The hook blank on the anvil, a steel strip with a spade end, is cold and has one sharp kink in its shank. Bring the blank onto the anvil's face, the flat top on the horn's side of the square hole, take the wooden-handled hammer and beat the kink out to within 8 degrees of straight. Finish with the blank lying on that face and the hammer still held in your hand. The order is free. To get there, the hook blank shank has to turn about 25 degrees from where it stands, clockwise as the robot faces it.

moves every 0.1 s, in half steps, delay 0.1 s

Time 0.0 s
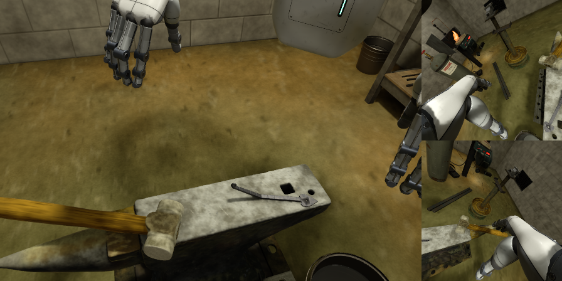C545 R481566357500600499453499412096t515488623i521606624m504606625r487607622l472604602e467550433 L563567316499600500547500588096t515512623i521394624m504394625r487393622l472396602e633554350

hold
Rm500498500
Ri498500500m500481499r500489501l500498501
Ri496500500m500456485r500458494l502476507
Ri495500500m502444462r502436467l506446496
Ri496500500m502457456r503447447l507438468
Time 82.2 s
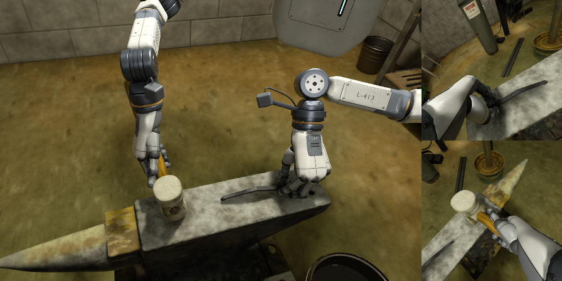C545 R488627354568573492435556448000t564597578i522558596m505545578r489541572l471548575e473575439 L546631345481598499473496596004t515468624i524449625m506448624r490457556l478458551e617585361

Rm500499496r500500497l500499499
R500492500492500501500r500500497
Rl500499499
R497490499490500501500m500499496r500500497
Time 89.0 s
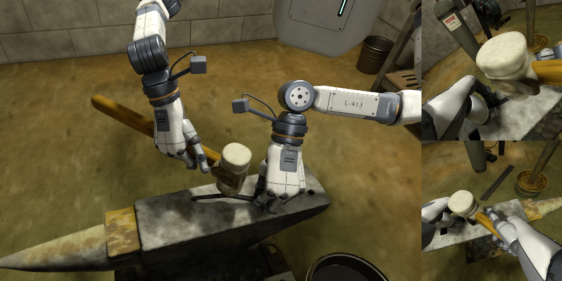C545 R503613357565573521479544413000t564597578i522553592m506538572r489534563l472541570e473572436 L531631337481598503494496600004t514469624i524450625m506449624r490457556l478458551e609582359

R501256491445502424500
R501296496448502429500
R498464501480500473500l500500498e500512519
R493664504521500537500r500502496e507518502
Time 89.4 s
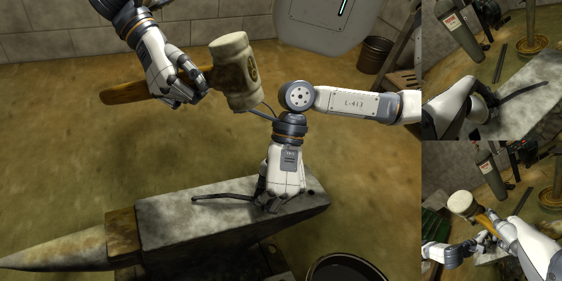C545 R504577354589546502491523403000t566596577i522550589m505537571r489533563l472541570e470570441 L531631337481598503494496600005t515469624i524450625m506449624r490457556l478458551e609582359

R498794507550498578500e525534473
R508810499555498589500i500497496m500501495r500502496e551544432
R509686497532498563500e543528439
R497480503498498511500m500501495e492490503
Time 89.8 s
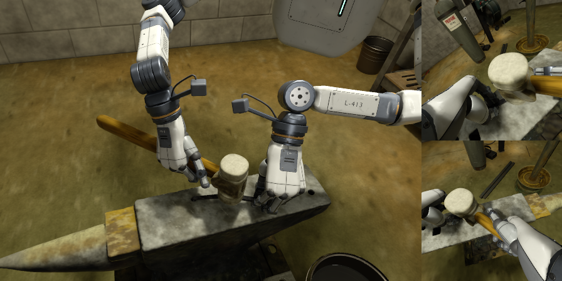C545 R503630354555580524473544414000t568595577i522547587m505536569r488535563l472541570e478576431 L531631337481598503494496600005t514469624i524450625m506448624r490457556l478458551e609582359

R494350519480498467500i500498496m500501495e459468548 Lt504482495
R492252503462502437500l500500498e457458553
R504220488447502423500e472466537
R505278496448500429500e489492525
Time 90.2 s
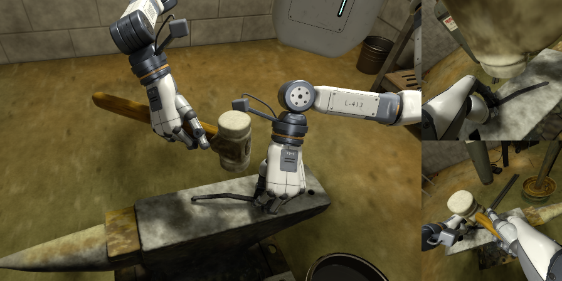C545 R504588355581558508487531406000t566596578i522550590m505537571r489533563l472540570e471570440 L531631337481598503494496600005t515468624i524450625m506448624r490457556l478458551e609582359

R500420500473498463500l500500498e501510515
R493622504515498525500r499502495e509520501
R497772505548498573500e521530476
R507812502557500588500e543542441
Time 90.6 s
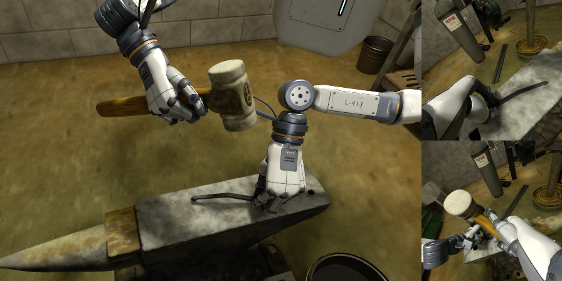C545 R503607356575565513484537408000t565597578i522548589m505536570r489532562l472539569e472573439 L531631337481598503494496600004t515468624i524450625m506448624r490457556l478458551e609582359

R509728497540498573500l500500498e550536430
R499524498505500521500e506498485
R496372518485498473500i500498496m501501495e463470542
R494260502463502441500m501502494e455456553
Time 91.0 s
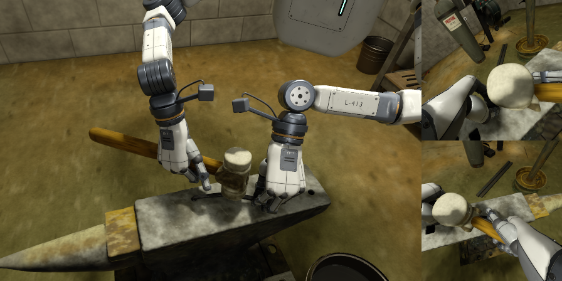C545 R502622357561576522476544413000t565596579i522549590m505536570r489532562l472539569e474575436 L531631336481598503494496600004t515469625i524450625m506449624r490457556l478458551e609582359

R501216489447502425500l500500497e467462541
R504260494445500426500e486488528
R502384499466498450500r499503495e499510517
R497584503508498510500e508518504
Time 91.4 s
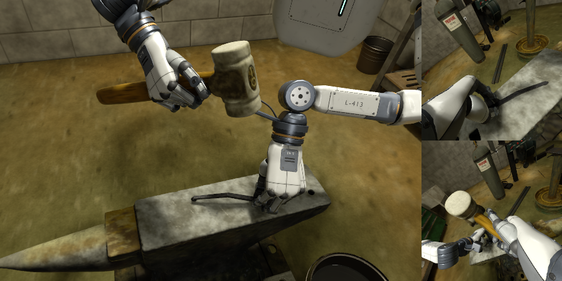C545 R504576354589545502491522403000t566596578i522547588m506535569r489531562l472538569e470570441 L531631337481598503494496600005t515469625i524450625m506448624r490457556l478458551e609582359

R496748506541500566500e518526483
R504810505557498586500r500503495e540540449
R509758497546498580500e555540425
R503564495511500532500e516508471
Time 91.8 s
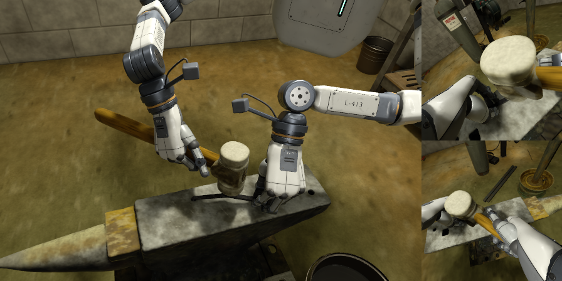C545 R503631354557579524473545415000t567596577i521543585m505534567r488532561l472539568e478577431 L531631337481598503494496600005t515469625i524450625m506448624r490457556l478458551e609582359

R494392515488498483500i500499496m500502495e467474534
R491276505467502446500i500498495m501503494e453456554
R499214490449502424500l500500498e464458544
R506248494445500426500e482480529
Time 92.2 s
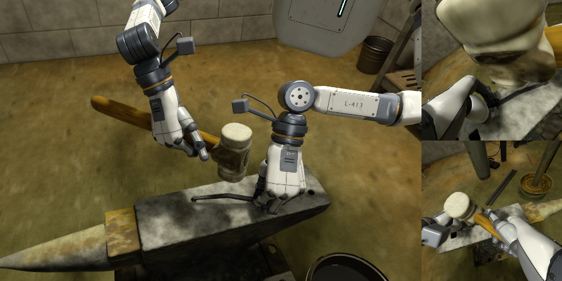C545 R503594355578562510485534407000t565596579i522545587m506535568r489531561l472538567e471570439 L531631337481598503494496600005t515469625i524450625m506448624r490457556l478458551e609582359

R502346499459500442500e498506520
R496542501497500499500r499503495e505518509 Lt501482494i497508497
R493724504536498557500l500500497e514524487
R502814506558498584500i500498496e533538455
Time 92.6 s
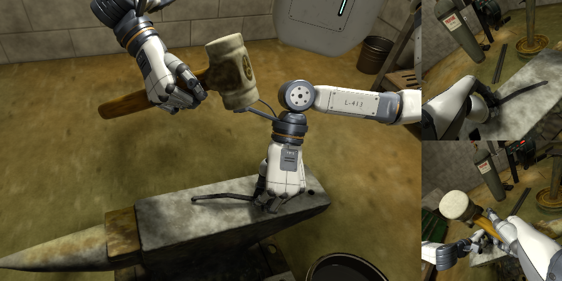C545 R503599355579561510486533407000t565596578i521542584m505534567r489531560l472537567e472573440 L531631337481598503494496600005t515468624i523449626m506448624r490457556l478458551e609582359

R511786496552498586500e556542422
R505604496519498544500e526514459
R493420511489498493500i500499496m500502494e475478525
R486390513487502481500i500499495e467472534 Lt501486495i497512495m500509495
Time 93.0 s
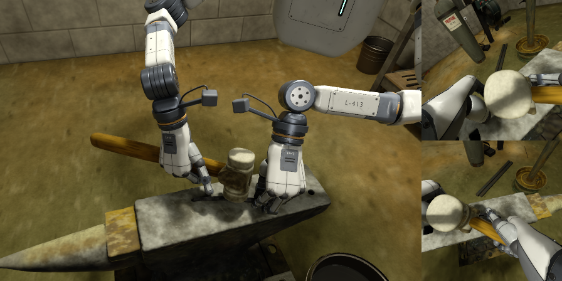C545 R503626357557578524475544414000t565595579i521542584m505534568r489532561l472537565e476576434 L531631337481598503494496600004t515466624i523447626m506447625r490457556l478458551e609582359

R493426498489502487500l500500498e484482514
Re495494504
R499490498 Lt501484495i499509497m499507497
R499478496492500494500l500500498
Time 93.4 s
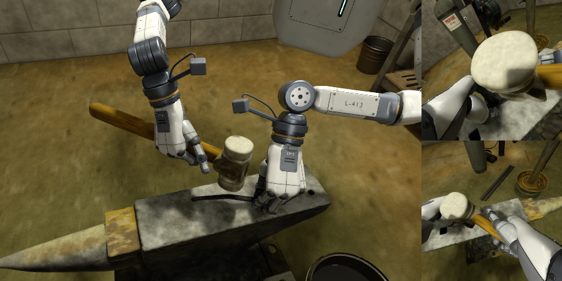C545 R502619356561576522476544413000t565596579i522542584m506534567r489531561l473536565e474573435 L531631337481598503494496600005t515468624i523449626m506448624r490457556l478458551e609582359

R503390495476500468500
R502284493457502434500
R501250489444502422500
R501318497452500434500 Li497510496
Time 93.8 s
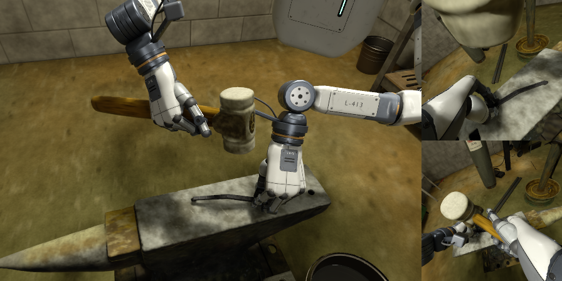C545 R504583355584554506489529405000t565596579i522542583m506534567r489531560l473536565e471570440 L531631337481598503494496600005t515468624i524449626m506448625r490457556l478458551e609582359

R497506503489500487500
R491694505529500547500l500500498e509518497
R500804506555498581500
R510800499555498587500
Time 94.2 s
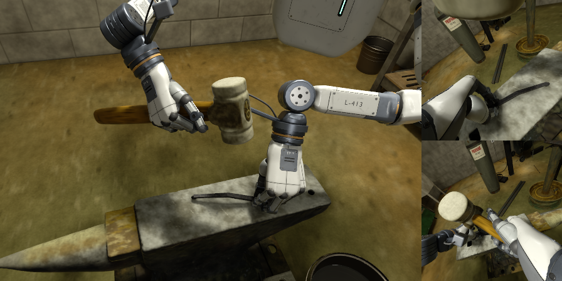C545 R503614356571569516482540410000t565596578i521541583m505533567r489531560l473536565e474575438 L531631337481598503494496600004t515468624i524450626m506448624r490457556l478458551e609582359

R508648497527498554500l500500498
R495442504492500503500
R487318513476502460500i500499495m501503493
R494230494455502431500l500500498e457452546
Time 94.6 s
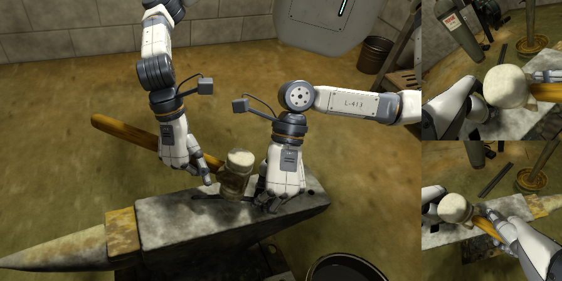C545 R502617357564574520477543413000t565596579i522542584m506534567r489531561l473535565e474574437 L531631337481598503494496600004t515468624i524449626m506447625r490457556l478458551e609582359

R505226490446500421500
R503294497452500427500l500501497
R498460501482500472500
R493658504521500537500
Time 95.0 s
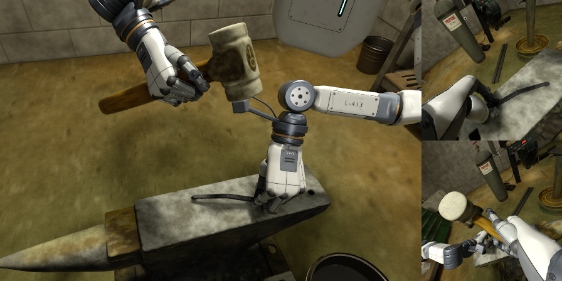C545 R504577354589546502491522403000t566596578i521539581m505533566r489531560l473535564e471571441 L531631337481598503494496600004t515468624i524449626m506447625r490457556l478458551e609582359

R500794506552498579500r500503495
R508810499557498588500l500500498e548540431
R508688497534498564500e540524438
R496478499498500511500e491486499
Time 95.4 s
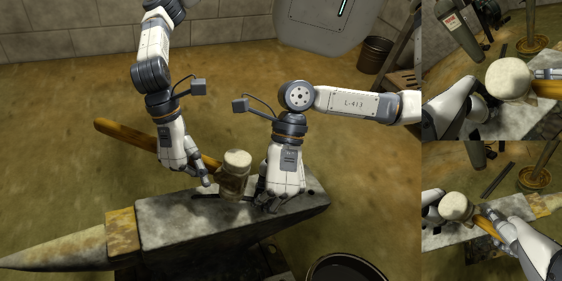C545 R503632354555580525474545414000t568595578i521537579m505531566r488531560l473535564e478578431 L531631336481598503494496600005t515467624i525447627m506446626r490457556l478458551e609582359

R487338513478502465500i500499495e457462546 Li496513494m500510494
R489244499459504436500l500500498e455454549
R505220490447500423500l499501497e472466535 Lt502484495i497510496m499508496
R505276496450498426500 Li497508497m499506497
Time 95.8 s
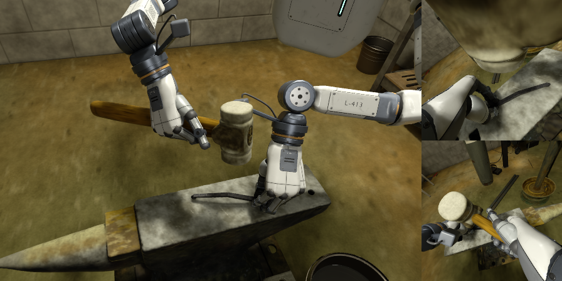C545 R504588355581558508487531406000t565596579i521539581m506533566r489531560l473534563e471570440 L531631337481598503494496600004t514469624i524450625m507448624r490457556l478458551e609582359

R499420498474498460500
R494620502515500525500
R498770507548500573500
R506810504557498588500
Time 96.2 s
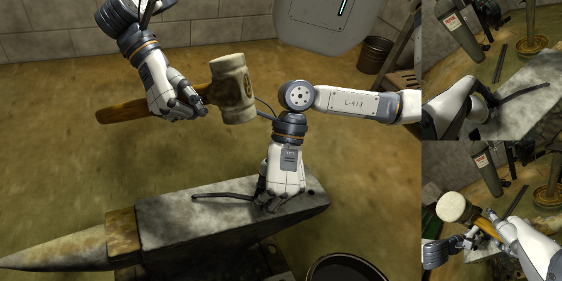C545 R503607356575565513484537409000t565596578i521539581m505533566r489531560l472534563e473575439 L531631337481598503494496600005t514468624i523450626m507448624r490457556l478458551e609582359

R509722497539498571500e545530428
R499520498505500521500 Lt503483495
R489362512483502474500i500499495 Lt503485495i498511495m498509495
R488260502463502441500
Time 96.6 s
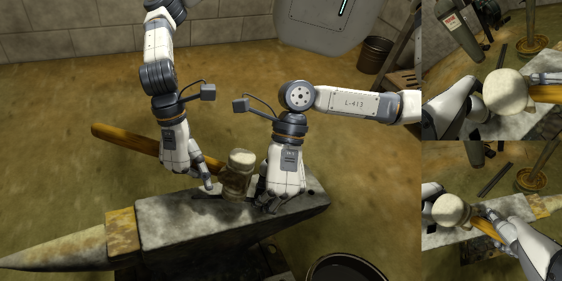C545 R502622357561576522476544414000t565596579i521539581m506533566r489531560l473534563e475575436 L531631337481598503494496600004t514467624i523448626m507447625r490457556l478458551e609582359

R504212488446500421500
R504260494449500424500
R499380498467500452500e497502516
R495582504506500513500e503510508
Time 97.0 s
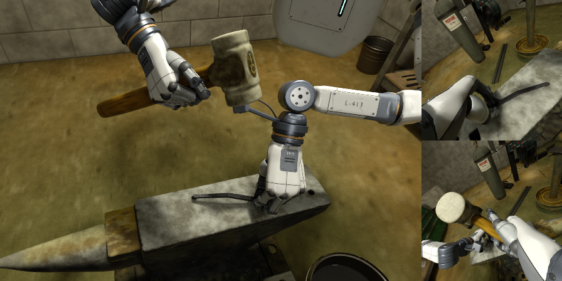C545 R504576354589545502491522403000t566596579i521538580m506532566r489531560l472534563e471571441 L531631337481598503494496600004t514468624i524450625m506448624r490457556l478458551e609582359

R496748508543498566500
R506810504557498586500l500500498
R511756494546498580500
R503562497513498532500
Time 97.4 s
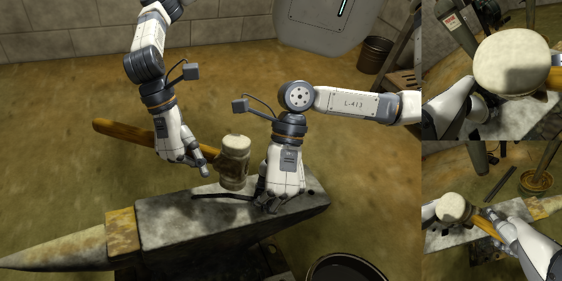C545 R503632355556579525474546415000t567595578i521536578m505531566r488530560l472535563e478578431 L531631336481598503494496600005t515467624i525448626m506447625r490457556l478458551e609582359

R491400510487500487500l500500497
R484388508487504481500i501499494 Li496513495m500511494
R498430494490500489500i500497492e484478508 Li497510496m500509495
hold
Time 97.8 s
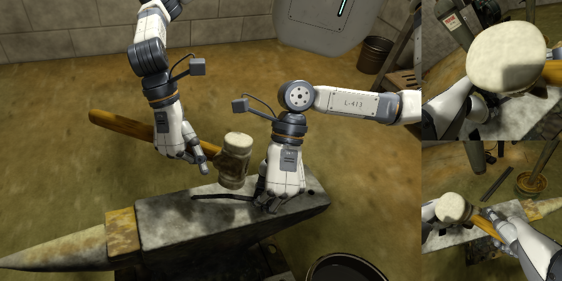C545 R502618356561577522477543413000t565596579i522537579m506532566r489530560l473534563e474574435 L531631337481598503494496600004t515468624i524450625m507448624r490457556l478458551e609582359

Lt502483495i497509497m499506497
hold
R499488498500504494500
R499490496506508494500 L501502502
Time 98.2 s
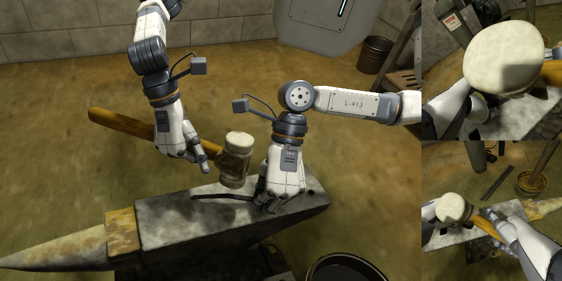C545 R502618356561576523476545414000t565596579i522537579m506532566r489530560l473534563e474574434 L531631337481598503494496600005t515468624i524450626m507448624r490457556l478458551e609582359

R498492494514512491500
R498492494518512490500
R496492495516510492500
R497492497511508494500
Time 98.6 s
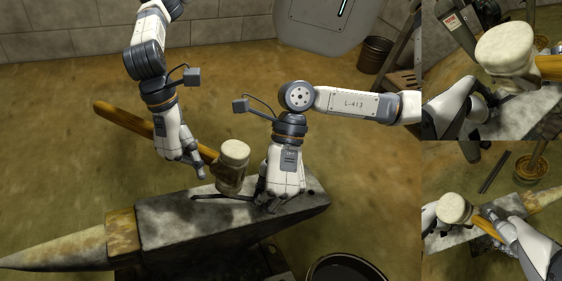C545 R502618356566569529471559425000t565596579i522537579m506532566r489530560l473534563e476572429 L531631337481598503494496600005t515468624i524450626m507448624r490457556l478458551e609582359

R499490498
R499490498494502496500
hold
hold
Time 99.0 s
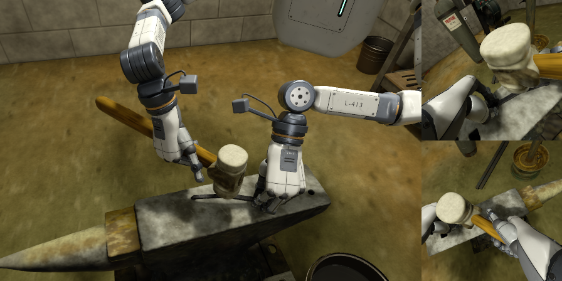C545 R502618355568567530470562428000t565596578i522537579m506532566r489530560l473534563e477572427 L531631337481598503494496600005t515468624i524450626m507448624r490457556l478458551e609582359

R503382495473500463500
R506280492454502431500
R506260485443502424500 L501500502t503482494
R506350498459500442500
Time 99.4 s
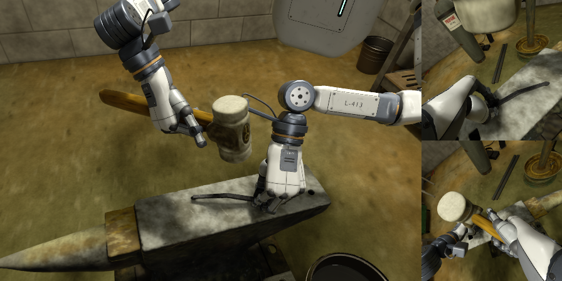C545 R504584354588545516490552415000t565596578i522538580m506533566r489530560l473534563e473569432 L531631337481598503494496600005t515468624i524450626m507448624r490457556l478458551e609582359

R496544501496500499500e502514512
R490718508532498559500e515524495
R495784510550498578500e533536468
R506748500542498574500e554536440
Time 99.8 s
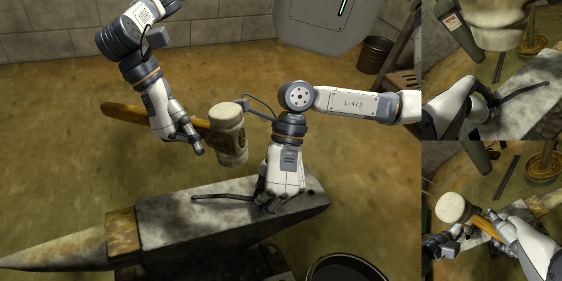C545 R503618355574561527476562425000t565596578i522538579m505532566r489530560l473534563e477574429 L531632337481598503494496600004t515468624i524449626m507448624r490457556l478458551e609583359

R506662494524498557500e551524445
R497504505501498515500e498498501
R501378523487496473500i500500494m501504495r500503496
R501272510466498444500
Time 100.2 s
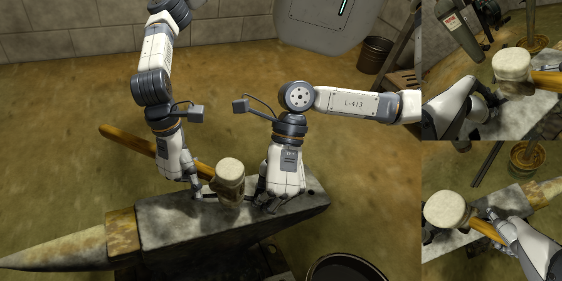C545 R502623356568567530469563428000t565596578i521537581m506532565r489531559l473533563e478574428 L531632337481598503494496600004t515468624i524450626m507448624r490457556l478458551e609582359

R508222487450500426500i500495488e459456535
R509260490448498427500l500501497
R503380497467498452500
R492582503507500515500
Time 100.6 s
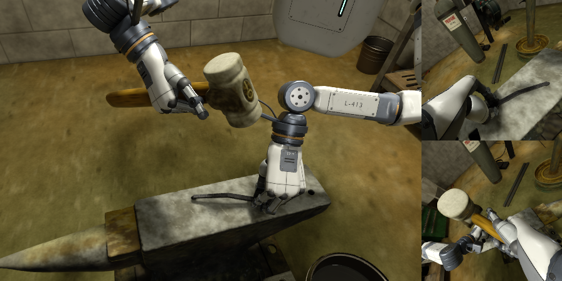C545 R505578353592537514494546412000t566596578i522537579m506532564r489530559l473533563e473569433 L531632337481598503494496600004t515468624i524450626m507448624r490457556l478458551e609582359

R490740508539500565500
R497782509548498581500
R506740498540496575500
R504630494520498548500e539514453
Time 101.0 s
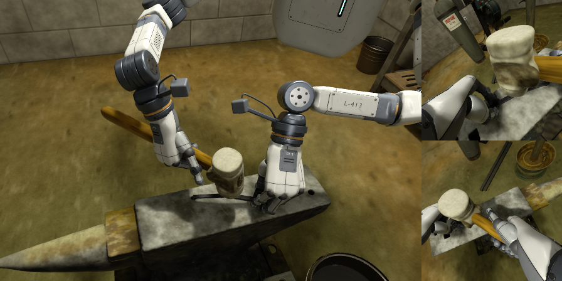C545 R502629353566569530467562429000t568595577i521534577m505531563r488531558l473533563e481576424 L531632337481598503494496600004t515468624i524449626m507448624r490457556l478458551e609582359

R499482515500496506500e485488511 Lt504483495
R501358523483496468500i500501494r501503496e452472550 Lt504484495m498508496
R503254501462500439500l500500497e449458549
R508218485447500425500e465462533
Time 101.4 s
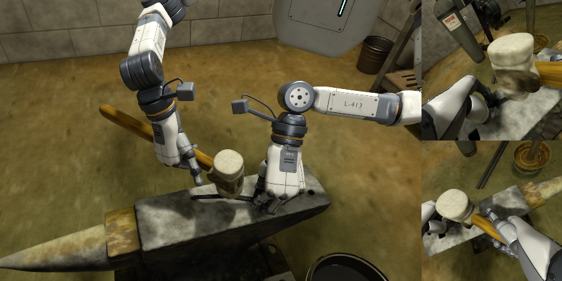C545 R503606355578559523478560423000t566596578i521536579m506532564r489530558l473533562e475571430 L531632337481598503494496600005t515468624i524449626m506448624r490457556l478458551e609582359

R510272492448498429500e484486520
R502420499475498462500e498506511 L500500500
R491620505513500527500e509520501
R490758508543500572500i500496489e523530482
